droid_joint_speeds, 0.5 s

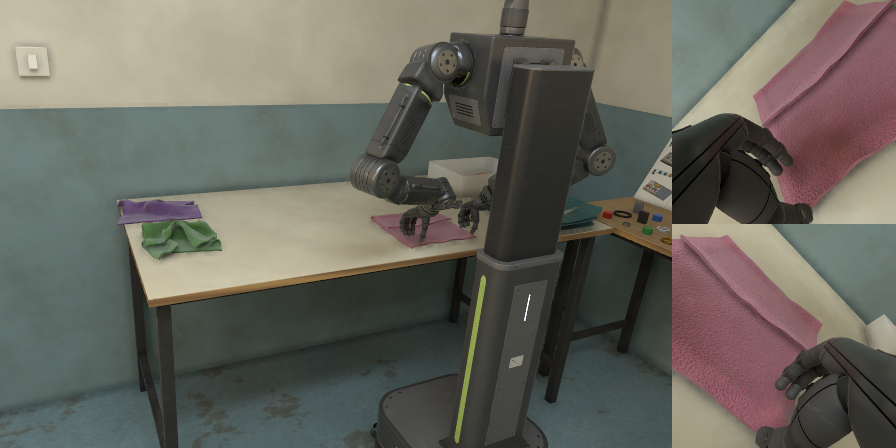R joints -11 38 -70 117 -40 -70 86, 215 -99 36, 6 0 -100, 100 0 6, 35, tips 13 16 104, 18 64 105, 3 64 105, -11 64 102, -23 65 92. L joints -12 38 -69 117 -40 -70 86, 212 100 35, 6 0 -100, -100 0 -6, 35, tips 13 -15 105, 18 -63 105, 3 -63 105, -11 -64 102, -23 -65 92. Torso joints 873. Base. Camera -1080 1047 658, 83 -43 -36, -44 -90 6

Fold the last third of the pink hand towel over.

[0.00, 0.00, 0.00, 0.00, 0.00, 0.00, 0.00, 0.56, 0.000, 0.000, 0.000, 0.000, 0.000, 0.000, 0.000, 0.000, 0.000, 0.000, 0.000, 0.000, 0.000, 0.000, 0.000, 0.00, 0.00, 0.00, 0.00, 0.01, 0.00, 0.00, 0.56, 0.000, 0.000, 0.000, 0.000, 0.000, 0.000, 0.000, 0.000, 0.000, 0.000, 0.000, 0.000, 0.000, 0.000, 0.000, 0.000, 0.000, 0.000, 0.000]
